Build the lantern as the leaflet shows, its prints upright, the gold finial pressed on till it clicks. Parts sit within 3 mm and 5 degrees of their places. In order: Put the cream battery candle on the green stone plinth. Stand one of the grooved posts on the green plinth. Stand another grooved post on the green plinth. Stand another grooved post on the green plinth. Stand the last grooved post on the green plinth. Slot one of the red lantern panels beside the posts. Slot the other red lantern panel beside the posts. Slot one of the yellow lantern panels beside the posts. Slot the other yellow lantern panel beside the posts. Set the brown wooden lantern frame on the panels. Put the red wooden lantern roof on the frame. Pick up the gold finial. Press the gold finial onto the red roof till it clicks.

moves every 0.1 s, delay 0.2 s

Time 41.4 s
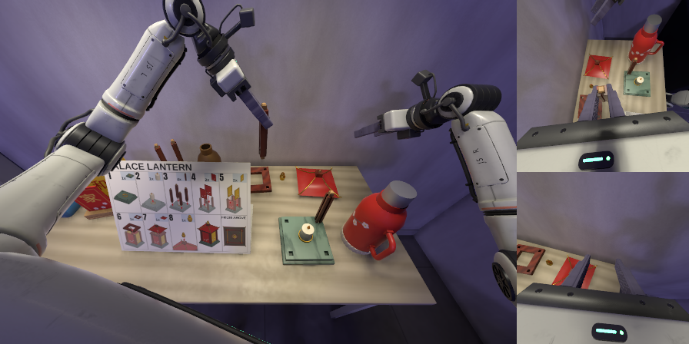C546 R594584374492571570599500511060e597569258 L510561351556582512520501402019e420554315

L538505463499504500500
L536505462500504500500
L535505460500503500500
L533505458500503500500
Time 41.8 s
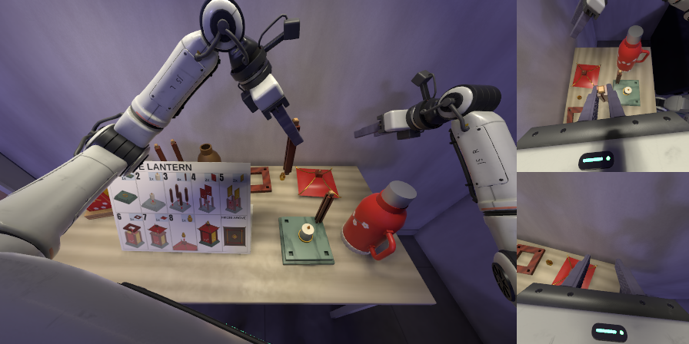C546 R594584374492571570599500511060e597569258 L527564335556582509515500401019e430555317

L532507457500504499500
L531512458500504499500e527510497
L529517460499504500500
L526525463499504500500
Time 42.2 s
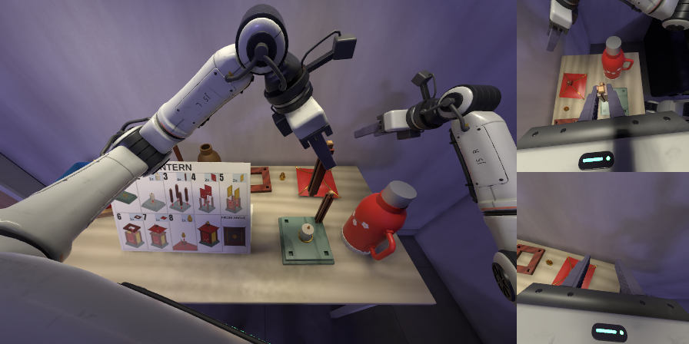C546 R594584374492571570599500511060e597569258 L543568314557582506510501400019e445558317

L522532467500504500500
L518539473500505499500
L514545480500505499500
L509549487500503500500
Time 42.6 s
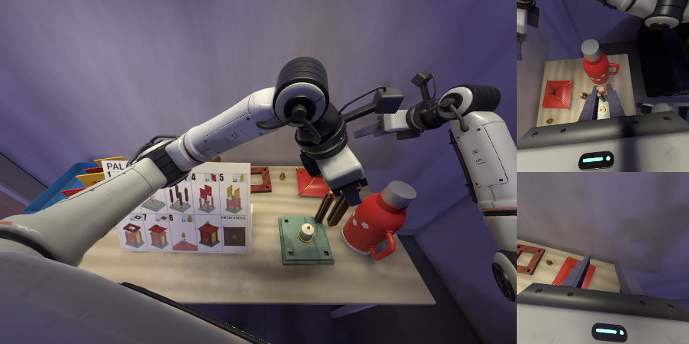C546 R594584374492571570599500511060e597569258 L552579301557582503504500400019e451563315

L505549492500502500500
L502543496
L500533498500501500500
L500518500
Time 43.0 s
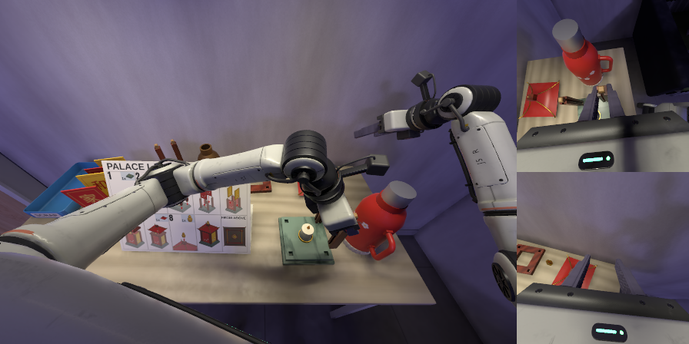C546 R594584374492571570599500511060e597569258 L555601295557582500499500400019e450574310

hold
hold
hold
hold
L500500500
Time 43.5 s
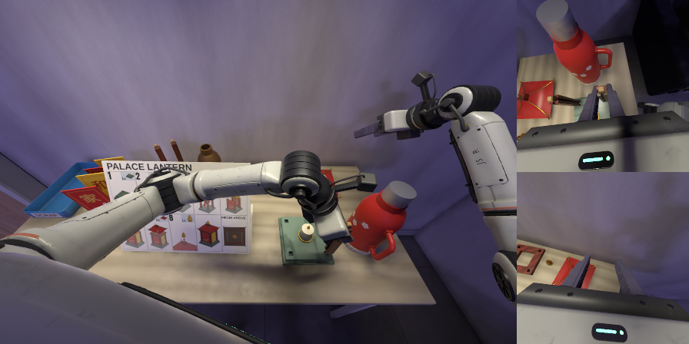C546 R594584374492571570599500511060e597569258 L555607295557582500499500400019e448578308

L500502500
L500505500
L500506501
L500505501
L499505500
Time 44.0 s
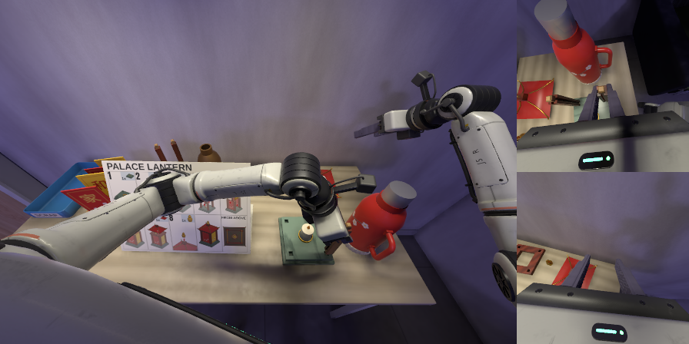C546 R594584374492571570599500511060e597569258 L555609295557582500499500400019e447579308

L499505499
L500506500
L500505500
L500505500
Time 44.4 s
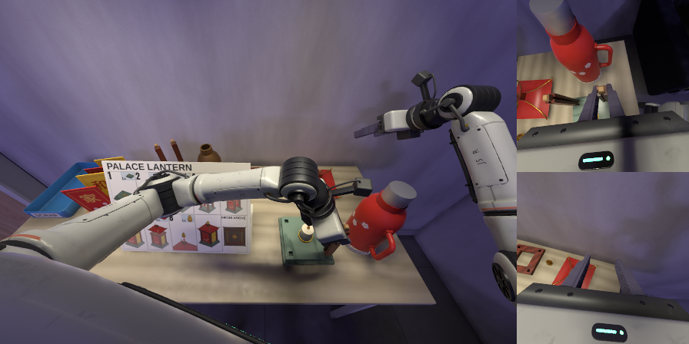C546 R594584374492571570599500511060e597569258 L555611295557582500499500400019e447580307

L500505500
hold
L500501500
hold
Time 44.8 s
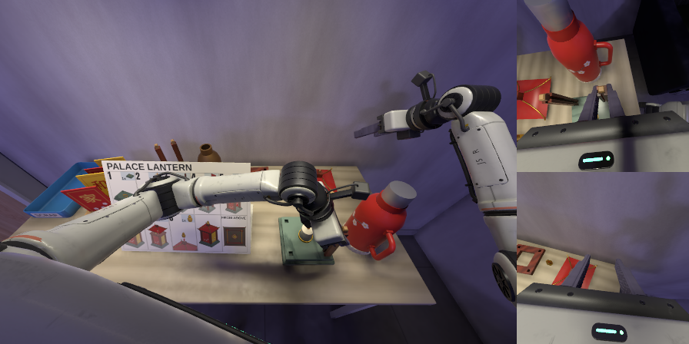C546 R594584374492571570599500511060e597569258 L555613295557582500499500400019e446581307

hold
L500501500500500500519
hold
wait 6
L498492500
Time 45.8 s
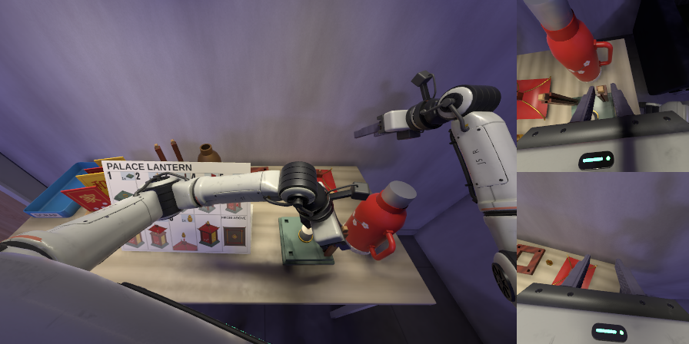C546 R594584374492571570599500511060e597569258 L555613295557582500499500400038e446581307

L494477500
L491462500500500500504
L488452500
L488449502500499500500e505478511
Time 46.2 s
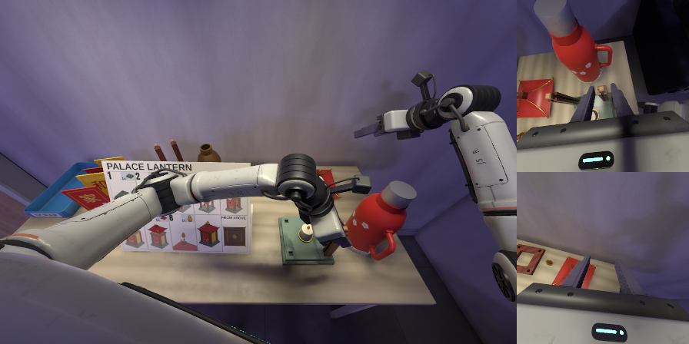C546 R594584374492571570599500511060e597569258 L553604295557582500499500400042e446577309

L488450505500497500500
L486455509500495500500
L480463514500495500500
L471472519500495500500
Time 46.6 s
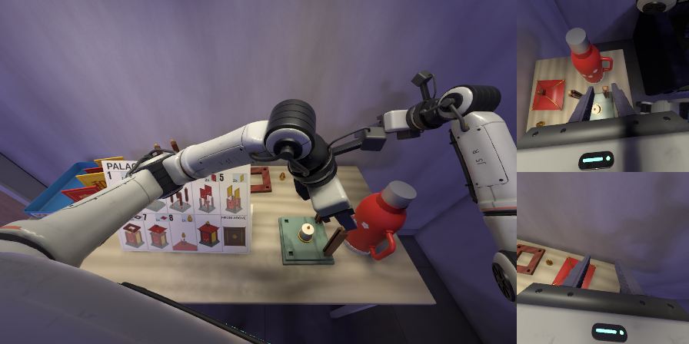C546 R594584374492571570599500511060e597569258 L548585297557582502502500400042e447570313

L463480525500495500500
L458487529500496500500
L455493530500496500500
L454498531499496501500
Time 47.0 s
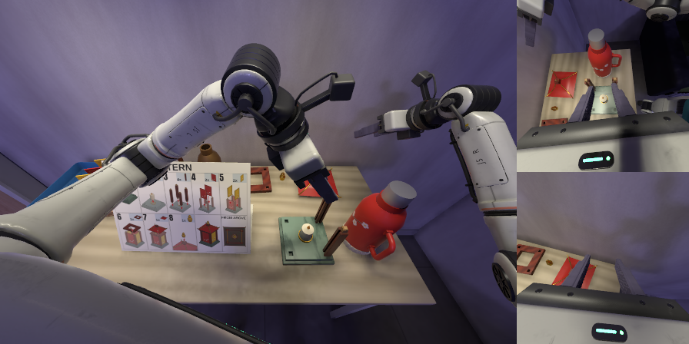C546 R594584374492571570599500511060e597569258 L532573308557582507511501401042e434562316

L454501531499496501500e458503489
L454502531500496500500e458504485
L454503530500496500500e459501483
L454502530500496501500e460499482
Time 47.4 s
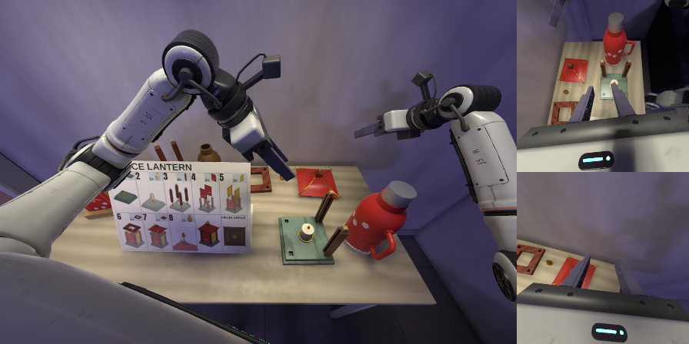C546 R594584374492571570599500511060e597569258 L514572321557582509516500401042e419563313

L454502531500495501500
L454502531500495500500
L453502531501496500500
L453502531501496501500
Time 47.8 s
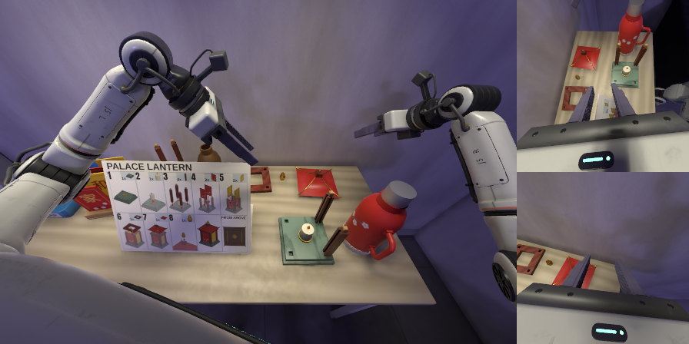C546 R594584374492571570599500511060e597569258 L494573335556582513523500403042e401563305

L454502531500495501500
L454503531500495500500
L454503531500496500500
L454502531500496500500
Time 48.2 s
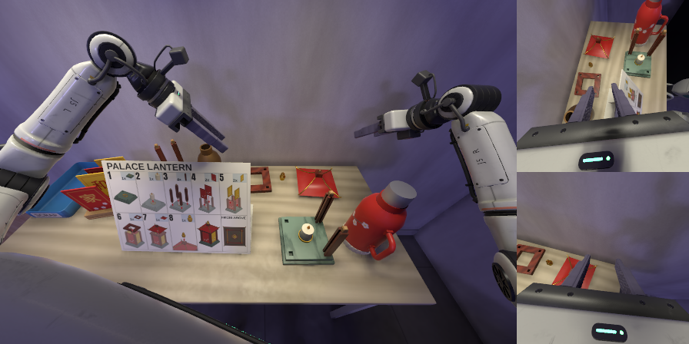C546 R594584374492571570599500511060e597569258 L474574348555582517529500404042e389560297

L454502531500496500500
L453503531500495501500
L453502531501495501500
L454503531501496501500
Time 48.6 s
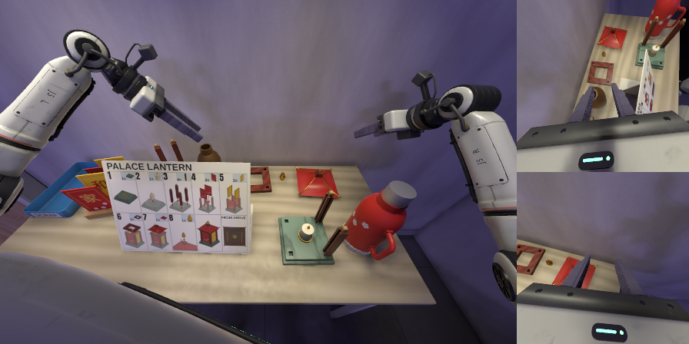C546 R594584374492571570599500511060e597569258 L453575363555581519534499406042e384557293

L454505531500496501500
L455509530500495500500
L456514530501495500500
L461519527501495501500
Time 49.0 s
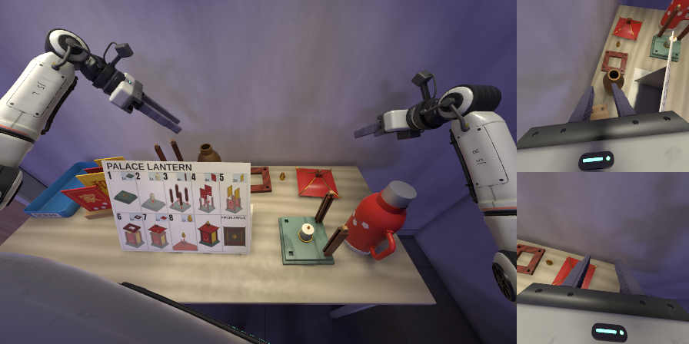C546 R594584374492571570599500511060e597569258 L433577376554581523540499408042e384554294

L469524522500495501500
L478529516500496501500
L486531510501497501500
L492525505501498501500
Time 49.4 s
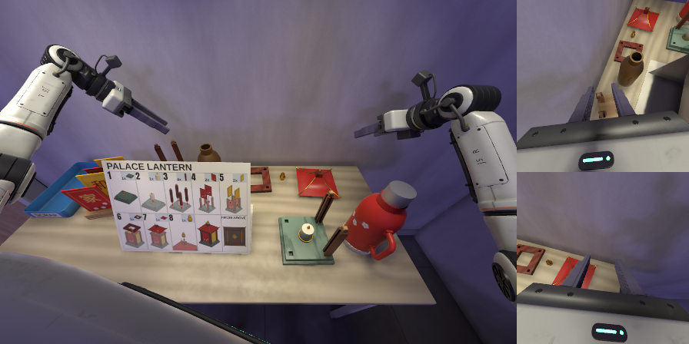C546 R594584374492571570599500511060e597569258 L417586387552581526546499411042e388554298

L497512503
hold
hold
hold
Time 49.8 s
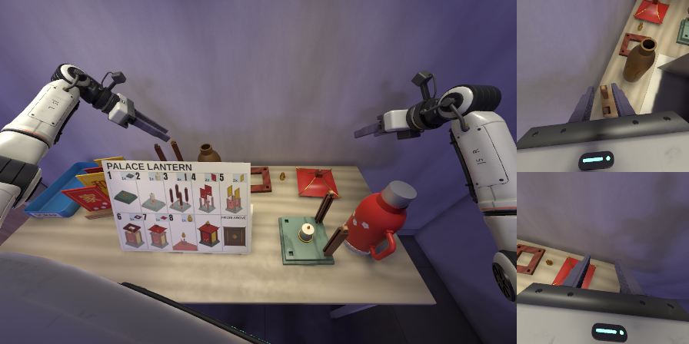C546 R594584374492571570599500511060e597569258 L414594389551581528548500412042e388556298

L503510501
L506521502
L508528504
L507529504
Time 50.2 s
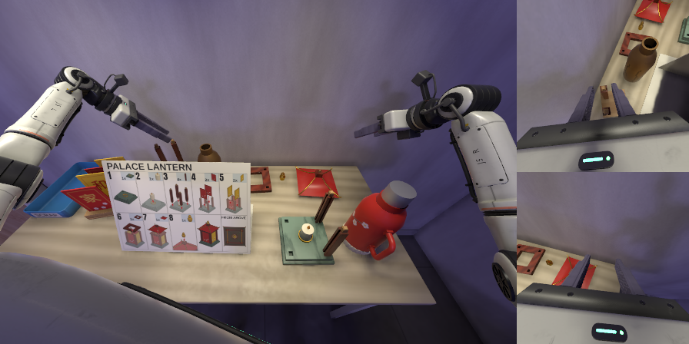C546 R594584374492571570599500511060e597569259 L415597390551581528548500412042e389557298

L506526503
L505521503
L504517503
L504513502
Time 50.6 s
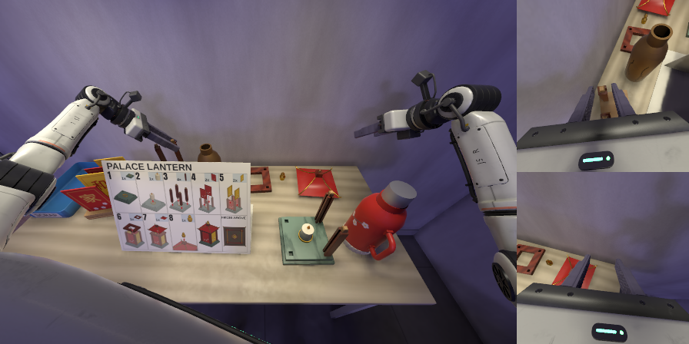C546 R594584374492571570599500511060e597569258 L418609391551581528548500412042e391561298

L502507501
hold
hold
L500499500500500500460
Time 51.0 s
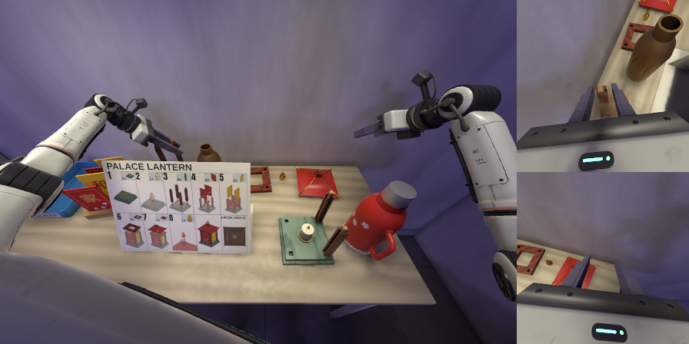C546 R594584374492571570599500511060e597569258 L419613392551581528548500412042e392563298

L500500500500500500460
L500500500500500500460
hold
L500500500500500500462
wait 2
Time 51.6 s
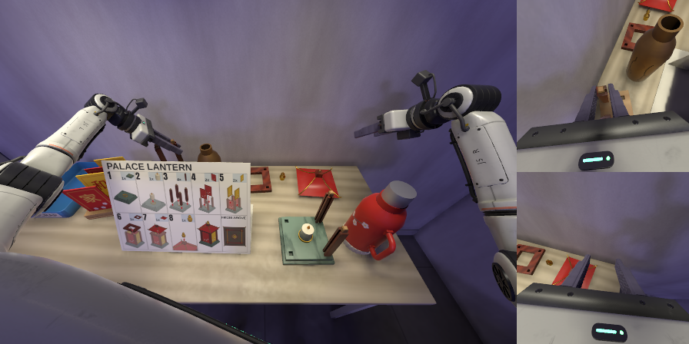C546 R594584374492571570599500511060e597569258 L420613392551581528548500412019e392563298

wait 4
L500487500
L500472500
L500458499500502500500
L502451499500503500500e504484510
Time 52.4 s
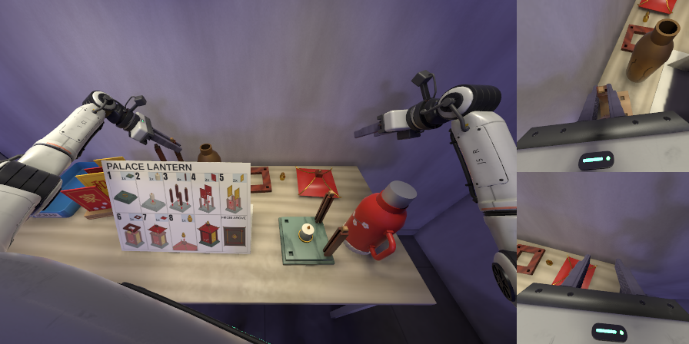C546 R594584374492571570599500511060e597569258 L420609392551581528548500412019e392562298

L504447499500504500500
L509447499500505500500
L516451498500505500500
L523457498500505500500
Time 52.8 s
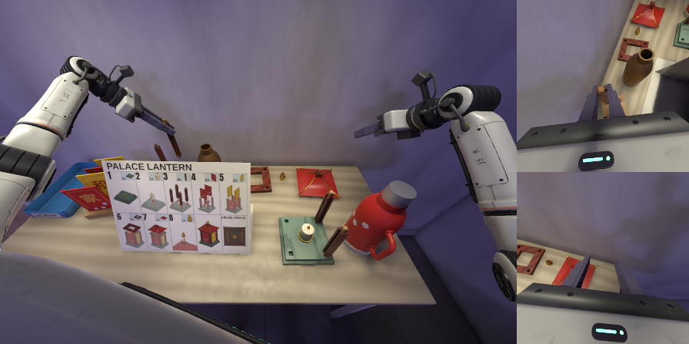C546 R594584374492571570599500511060e597569258 L421588391552581526543500410019e393555302

L530466498500505500500
L537475497500504500500
L546485497500505499500
L551493496500505499500
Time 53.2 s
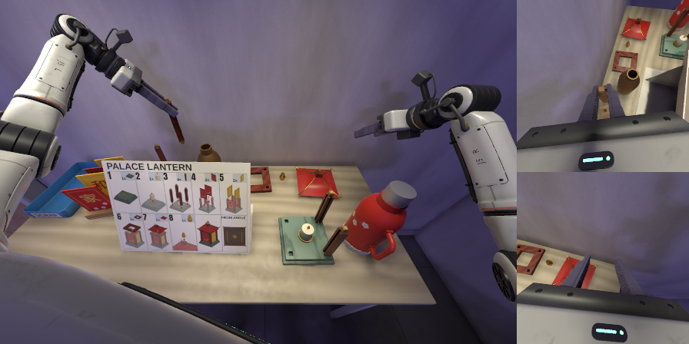C546 R594584374492571570599500511060e597569258 L432570390554582522537501407019e398547307

L554500495500504500500
L554504493500504500500
L554506489500505499500
L553507486499505499500
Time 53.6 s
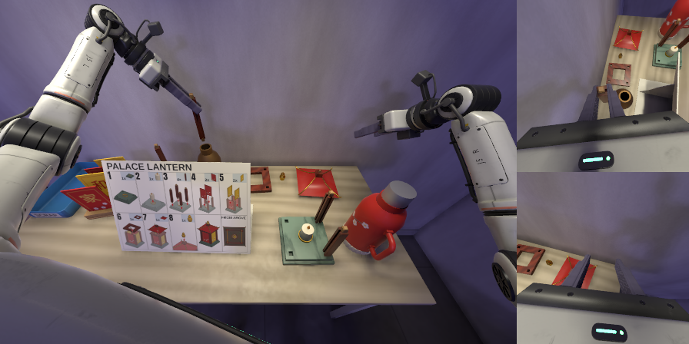C546 R594584374492571570599500511060e597569258 L457568387555582518530501405019e406549311

L552506483499504499500e517514505
L551506479500504500500
L548506475500505500500
L546506471500505499500
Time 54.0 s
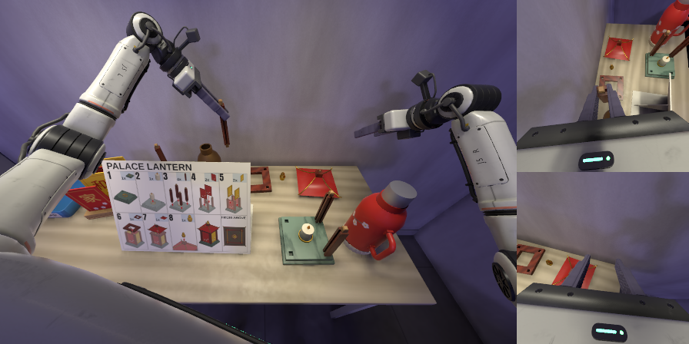C546 R594584374492571570599500511060e597569258 L478571381556582514524500403019e411553313

L544506468500504499500
L542506465500505500500
L539506461499505500500
L536506458499504500500
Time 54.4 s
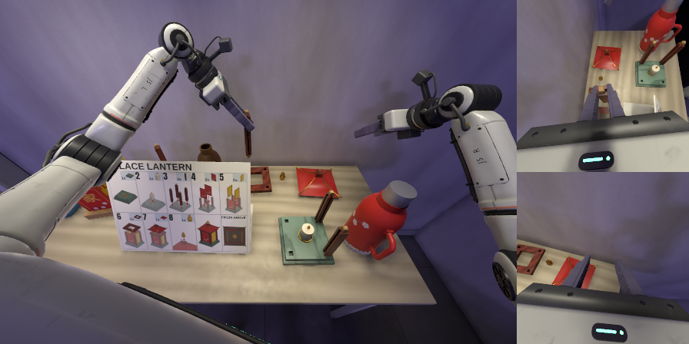C546 R594584374492571570599500511060e597569258 L500574365557582510517501401019e417560313

L533507457500504499500e511514498
L531508456500505499500
L529512455499505500500
L528517457499505500500
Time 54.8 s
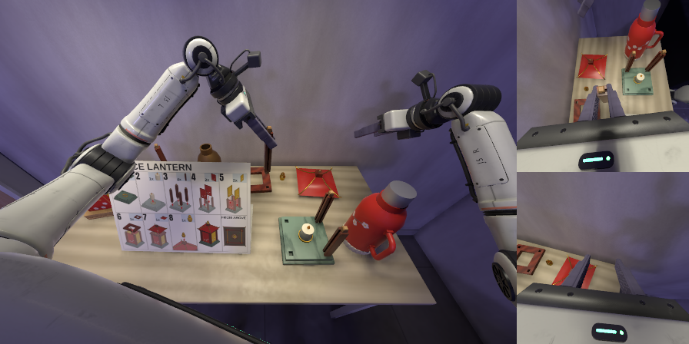C546 R594584374492571570599500511060e597569258 L513577348558581507511501401019e420564313

L524525461500505500500
L520532467500505500500
L515540475499505500500
L511545483499504499500
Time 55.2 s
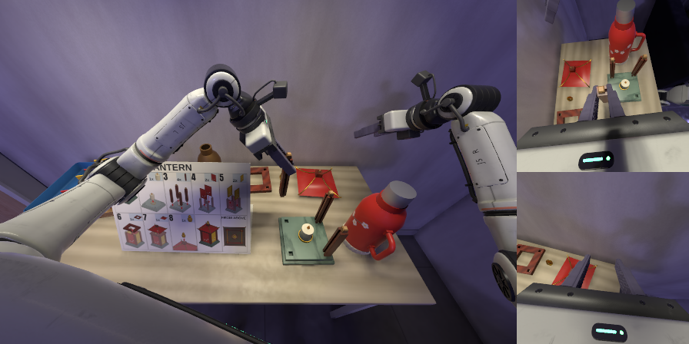C546 R594584374492571570599500511060e597569258 L524586330558582503504501400019e424571311

L506541490500503499500
L503533494
L501518498
L500506500
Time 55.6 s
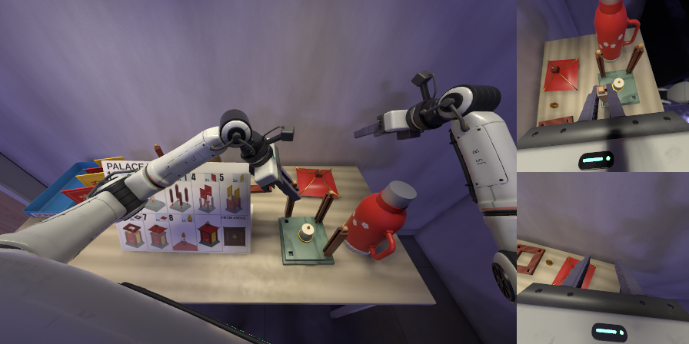C546 R594584374492571570599500511060e597569258 L528604323558581499499500400019e423580305

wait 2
L500500500
L500502500
L500504500
L500505500
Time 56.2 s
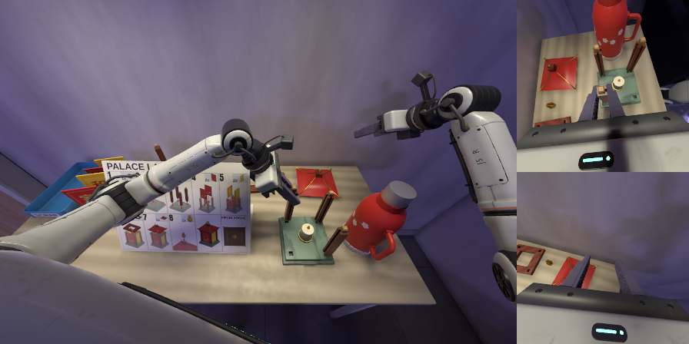C546 R594584374492571570599500511060e597569258 L528607323558581499499500400019e423582304

L500505500
L500505500
L500506500
L500506500
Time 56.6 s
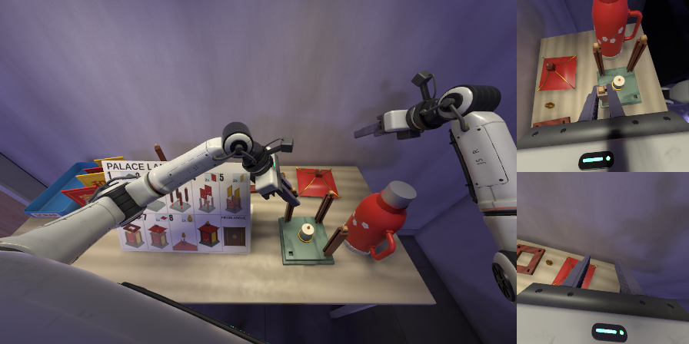C546 R594584374492571570599500511060e597569258 L528609323558581499499500400019e422583303

L500505500
L500505500
L500505500
L500503500
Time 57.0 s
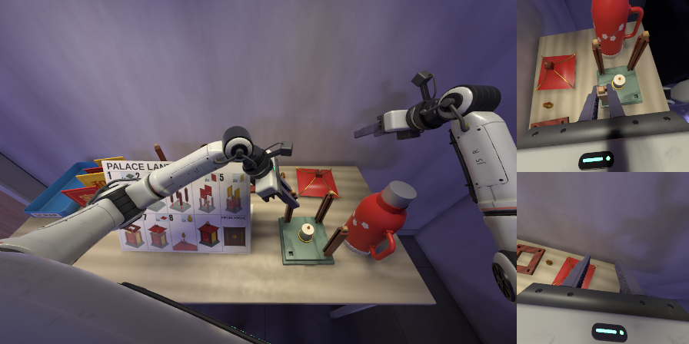C546 R594584374492571570599500511060e597569258 L528612323558581499499500400019e422584303

hold
hold
L500501500500500500519
hold
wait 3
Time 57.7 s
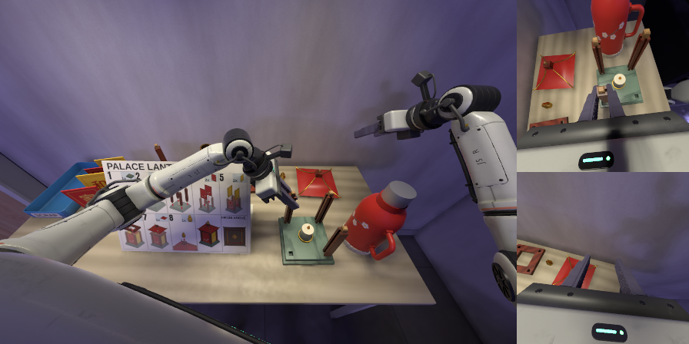C546 R594584374492571570599500511060e597569258 L528613323558581499499500400019e422584302

hold
L498491500
L494475500e500494505
L490460500500500500504
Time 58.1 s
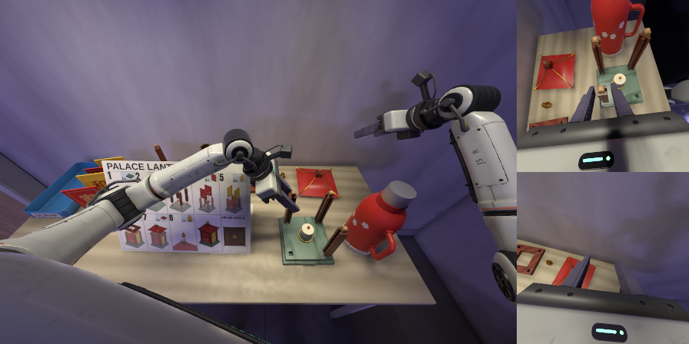C546 R594584374492571570599500511060e597569258 L528613323558581499499500400038e422584302

L488452500500499500500
L488451502500494500500
L490455504500488500500
L489462507500483501500
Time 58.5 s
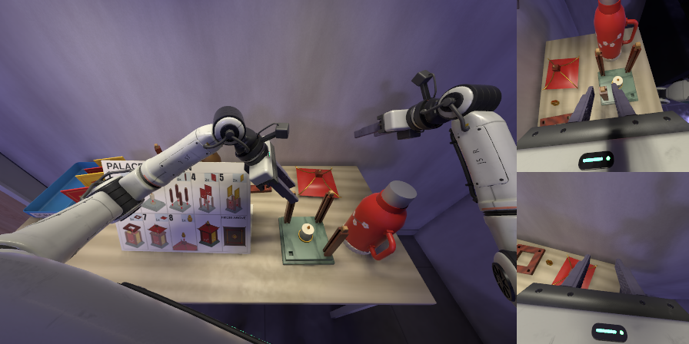C546 R594584374492571570599500511060e597569258 L524598323558581500500500400042e421579306

L484467510499481501500
L478472513499481500500
L472477516500481500500
L466481519500481500500
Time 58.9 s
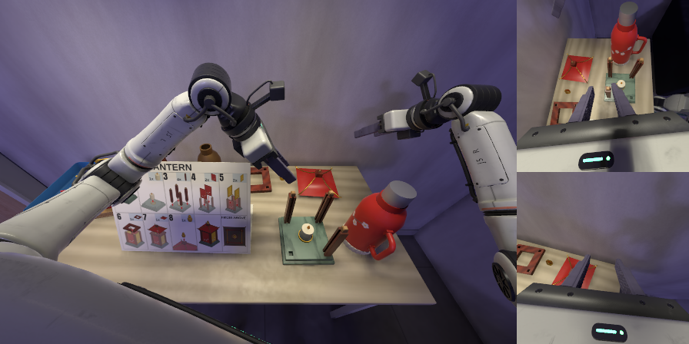C546 R594584374492571570599500511060e597569258 L519580326556582513523500403042e421570310

L460485521500481500500
L455490523500482501500
L451494524500482501500e462484487
L449496525500481501500
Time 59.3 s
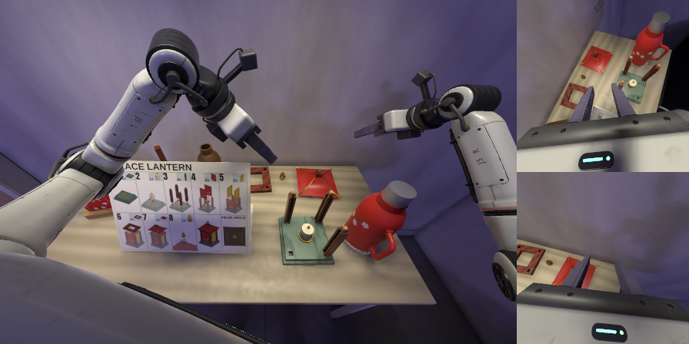C546 R594584374492571570599500511060e597569258 L504571334550581529550500414042e413565310

L449497525500481500500
L450499524499481500500
L450499524499481501500
L449498524500481501500
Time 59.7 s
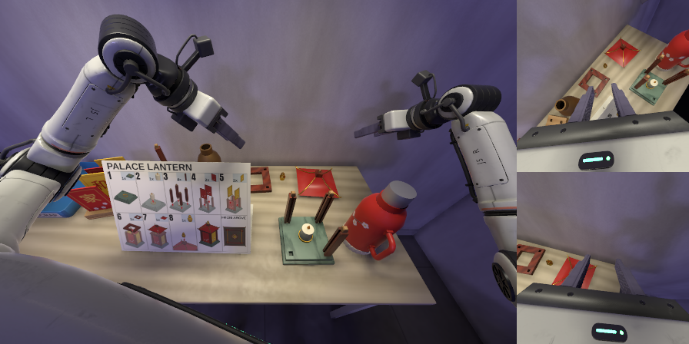C546 R594584374492571570599500511060e597569258 L482569346540582542573500431042e397559304

L449499524500481501500
L449499523500481501500
L449499523500481500500
L449498523500481500500
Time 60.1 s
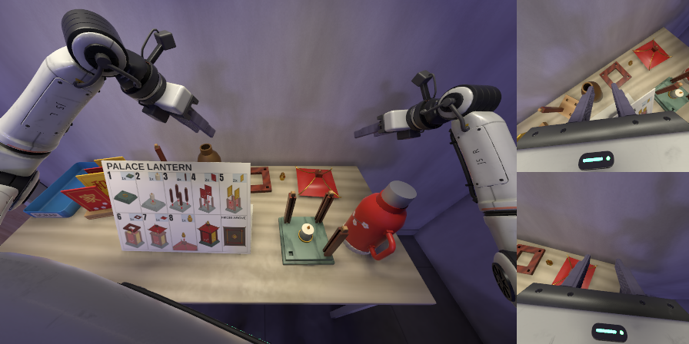C546 R594584374492571570599500511060e597569258 L460568357526582551589500455042e387556296

L449499523500481501500
L450501522500481501500
L452504521500481500500
L456507519500481500500
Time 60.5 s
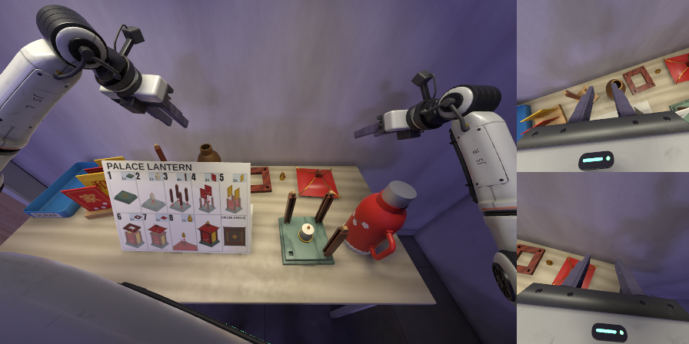C546 R594584374492571570599500511060e597569258 L435568368508583556599500486042e380551290

L460512517500481501500
L465518514500481501500
L470523511500481501500
L475528509500481501500
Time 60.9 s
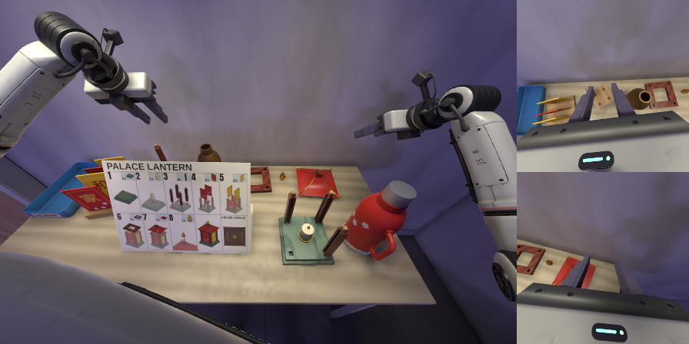C546 R594584374492571570599500511060e597569258 L418571376494583556599499511042e379551289

L480534507500481500500
L487536505500484500500
L492535503500490500500
L496525501501495500500
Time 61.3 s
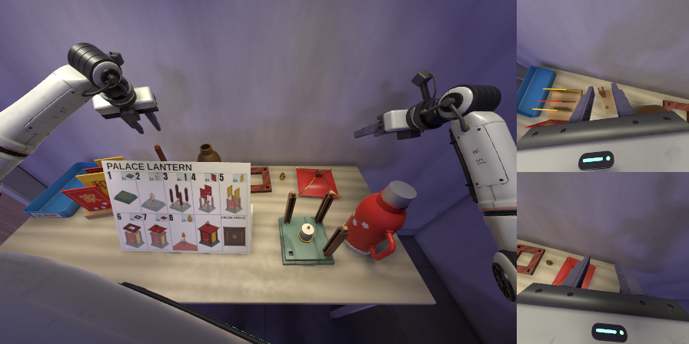C546 R594584374492571570599500511060e597569258 L407583380478583551592500539042e380555289

L499511500
hold
L500500500
hold
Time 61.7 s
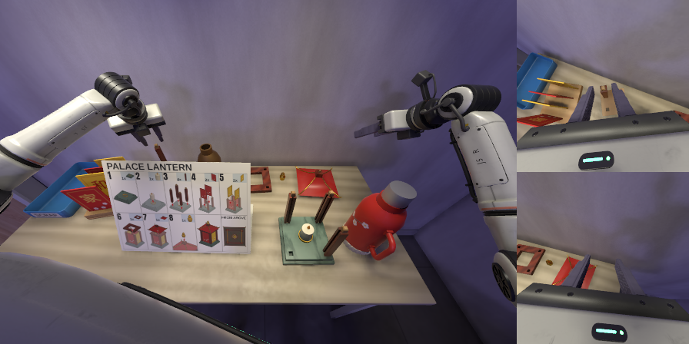C546 R594584374492571570599500511060e597569258 L404594381473583549588499548042e381558289

L499505501
L498515503
L497524505
L497529507
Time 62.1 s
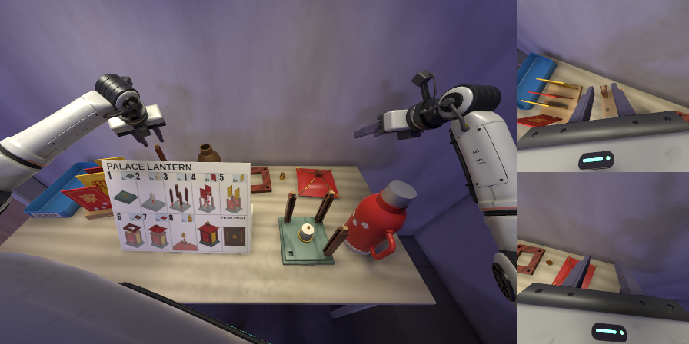C546 R594584374492571570599500511060e597569258 L404596382473583549588499548042e380558288

L496528507
L497523506
L498518505
L498515503
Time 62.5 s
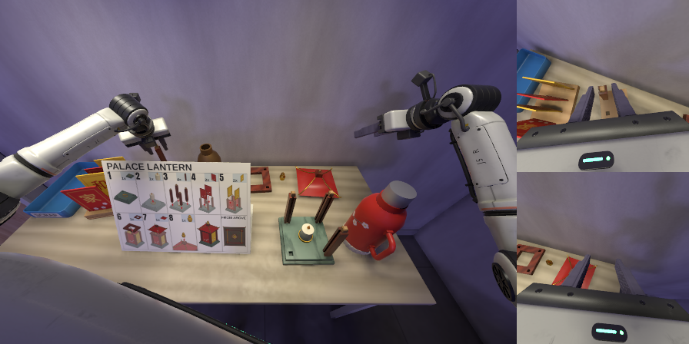C546 R594584374492571570599500511060e597569258 L402608384473583549588500548042e381561288

L499510502
L499504501
hold
hold
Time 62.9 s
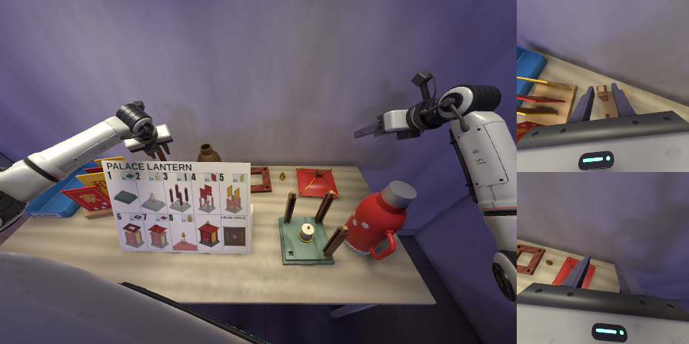C546 R594584374492571570599500511060e597569258 L402613386474583549588499548042e382563288

L500499500500500500460
L500500500499500500460
L500500500500500500460
hold
hold
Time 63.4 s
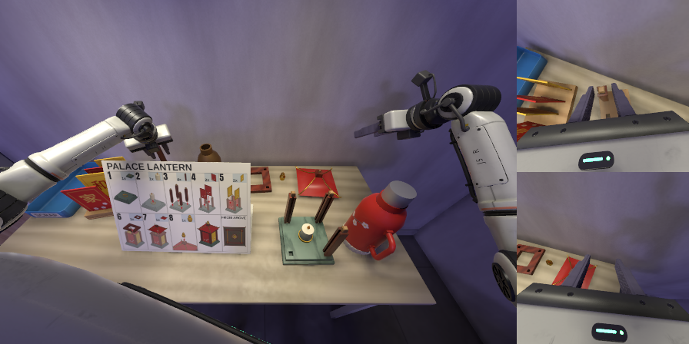C546 R594584374492571570599500511060e597569258 L402613386473583549588500548042e382563288

L500500500500500500477
hold
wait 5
L500486500
L500472500500501500500
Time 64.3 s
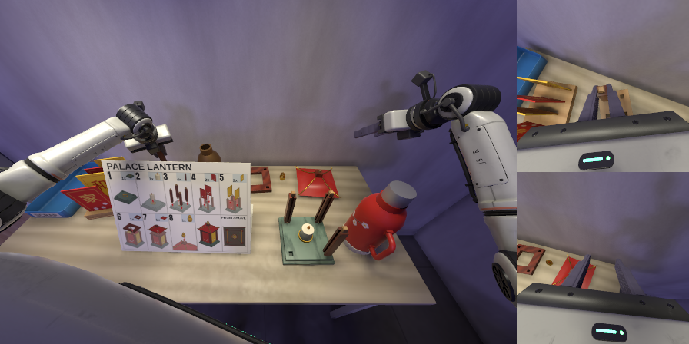C546 R594584374492571570599500511060e597569258 L402613386473583549588500548019e382563288

L500459500500505500500
L502451501500510500500
L502446501500512500500
L502445500500513500500
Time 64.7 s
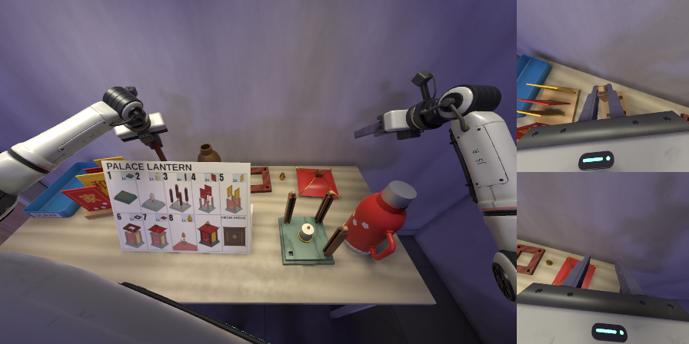C546 R594584374492571570599500511060e597569258 L402600386476583551590500543019e381560288

L503445500500513500500
L504446500500513500500
L507447498500513500500
L512448494500514500500
